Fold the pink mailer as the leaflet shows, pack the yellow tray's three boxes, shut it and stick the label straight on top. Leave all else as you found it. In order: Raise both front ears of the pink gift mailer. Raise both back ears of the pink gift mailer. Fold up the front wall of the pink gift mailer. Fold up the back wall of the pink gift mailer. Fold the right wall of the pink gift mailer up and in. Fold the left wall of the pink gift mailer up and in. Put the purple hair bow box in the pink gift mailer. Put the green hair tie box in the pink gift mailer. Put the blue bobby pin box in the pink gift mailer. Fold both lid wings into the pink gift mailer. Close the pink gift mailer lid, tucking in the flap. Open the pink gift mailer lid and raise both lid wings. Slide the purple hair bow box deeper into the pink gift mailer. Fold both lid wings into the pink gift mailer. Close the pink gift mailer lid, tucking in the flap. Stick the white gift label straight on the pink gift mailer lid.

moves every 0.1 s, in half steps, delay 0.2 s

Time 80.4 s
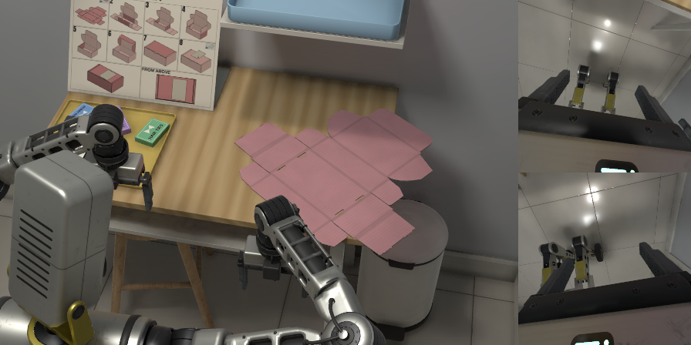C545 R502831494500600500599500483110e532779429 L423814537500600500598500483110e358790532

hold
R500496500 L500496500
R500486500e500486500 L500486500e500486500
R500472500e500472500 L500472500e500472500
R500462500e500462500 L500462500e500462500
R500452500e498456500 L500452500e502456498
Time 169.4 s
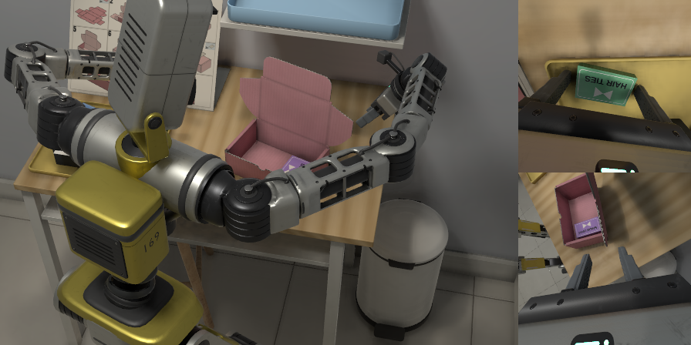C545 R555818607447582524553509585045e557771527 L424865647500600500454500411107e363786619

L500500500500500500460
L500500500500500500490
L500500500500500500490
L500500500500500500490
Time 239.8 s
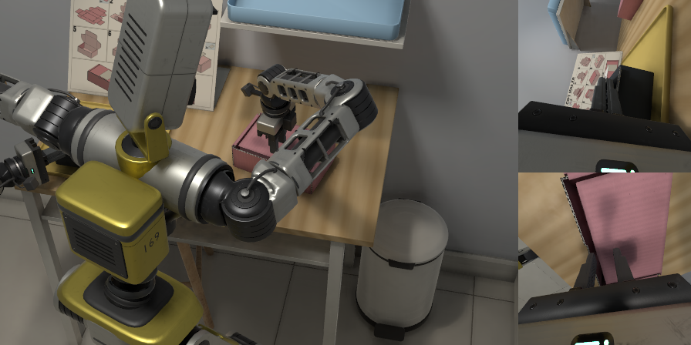C545 R508840612504600508545491589000e539759549 L383837612581500559500600500000e331766589

R548452546494500502500 L599482516500506500500
R542456540494500502500 L609496517502508500500
R536462534494500502500 L611500515500508500500
R527472527 L611502515500508500500
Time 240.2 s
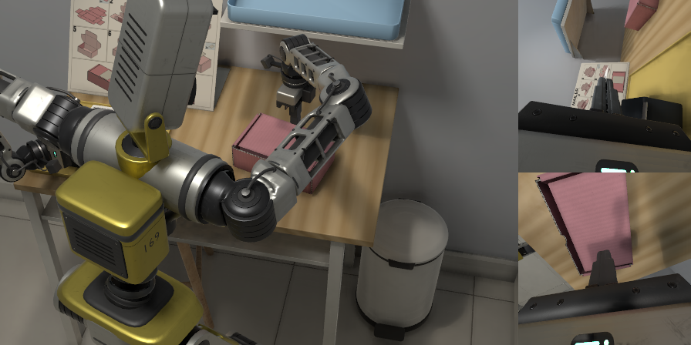C545 R518829622501600502545497589000e535760553 L403830615583500556500600500000e331763588

R519480521498500502500 L611502515500508500500
R511488512 L611502513500506500500
L612502507500506500500
L612504497500508500500
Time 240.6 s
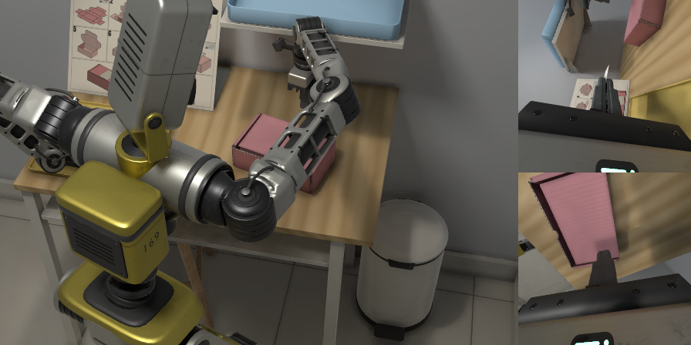C545 R523824627500600500545500589000e531761556 L427831619586499551501600500000e334775594

L612504491500508500500
L612506487500506502500e558574544
L611506485500506502500
L613506485500506500500
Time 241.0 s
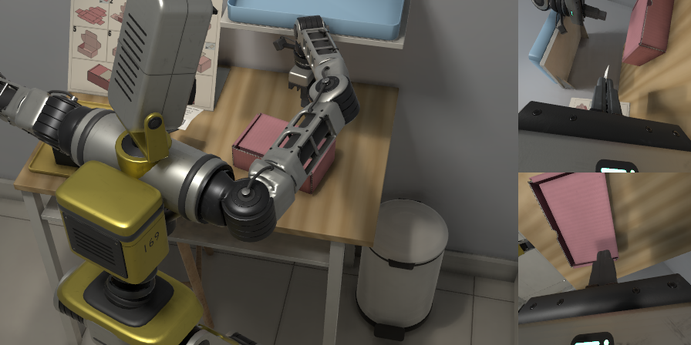C545 R523824627500600500545500589000e531761556 L451831618589499546501600500000e344791603

L611506485498506500500
L611506485498508502500
L611506485500508502500e593550526
L611506485500506500500e601544522
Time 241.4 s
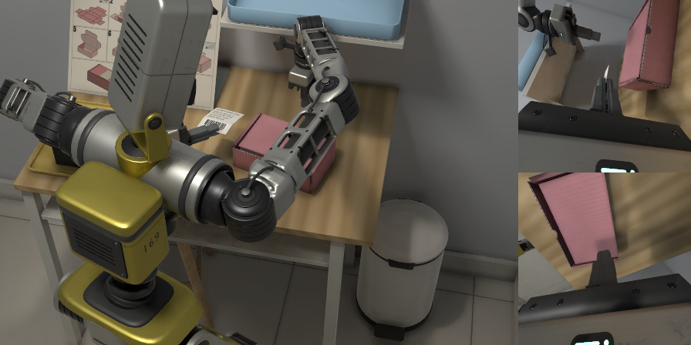C545 R523824627500600500545500589000e531761556 L476832614591500541500600500000e361806610

L609508485500504500500e603540514
L608508487e602536506
L602508490e598528500
L582512490
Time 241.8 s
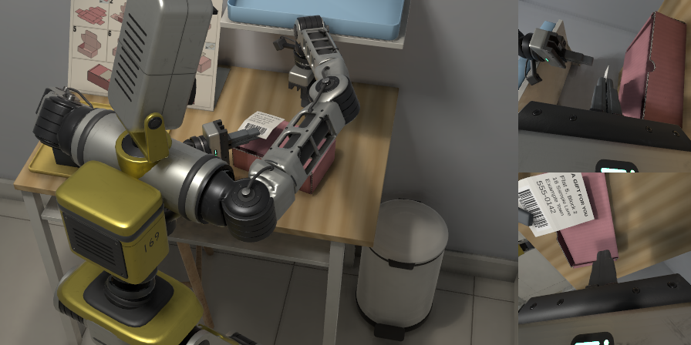C545 R523824627500600500545500589000e531761556 L500833612593499538501600500000e383815613

L560514493
L532512497
hold
hold
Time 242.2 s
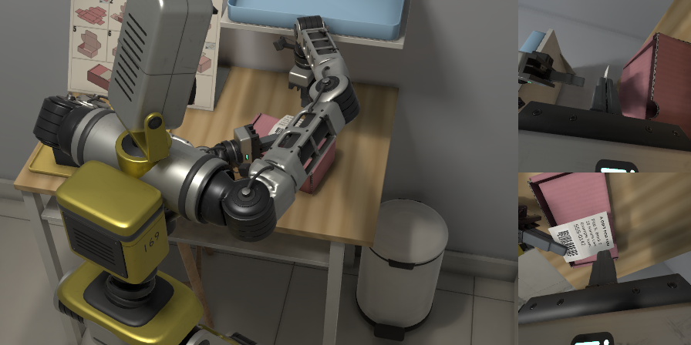C545 R523824627500600500545500589000e531761556 L513835610593499538501600500000e396819612

hold
hold
hold
R496522502 L502516500
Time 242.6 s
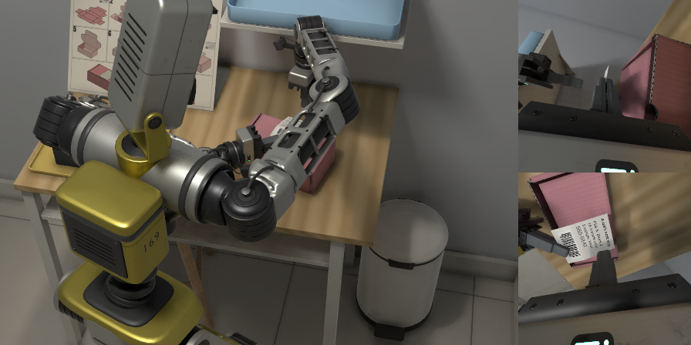C545 R523824627500600500545500589000e531761556 L513835610593499538500600500000e396819612

R492546502 L502532500500502500500
R490568504e490530510 L504538500
R490576504500502498500e486532511 L502532500
R490576502 L500518500
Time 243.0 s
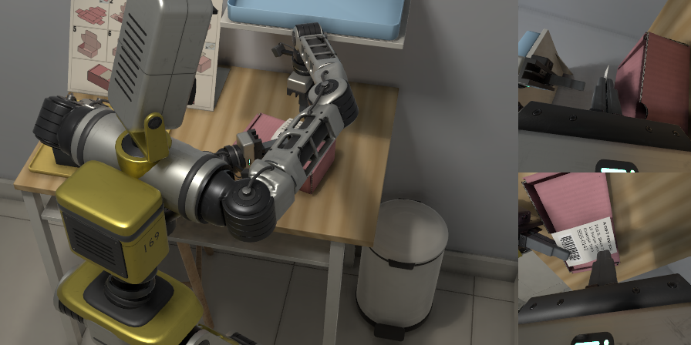C545 R522831627500600500545500589000e531764556 L514840610593499537500600500000e396820611

R494566502 L500506500
R498552502
R498538500 L500500498500502500514
R500520500 L500500498500502500510
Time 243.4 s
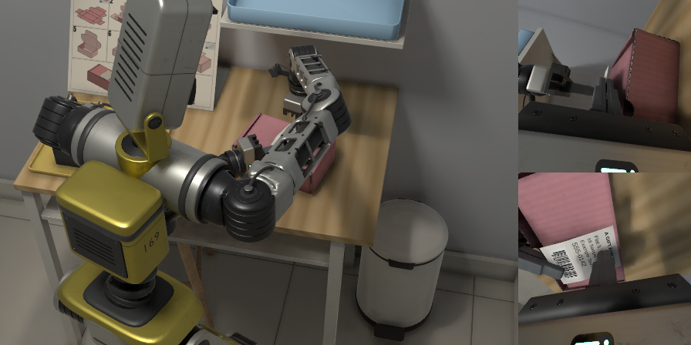C545 R520848628501600500546500589000e528773559 L514843610593499537500600500000e397822609

L500500500
R500516498
L500500498
L491498484
